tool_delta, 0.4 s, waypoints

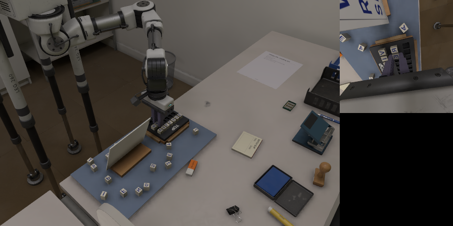R -38 688 748, 0 100 -1, -75 1 66, 15. Camera 1494, 0 65 76, 100 -1 0

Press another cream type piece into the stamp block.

R500500508500500500485
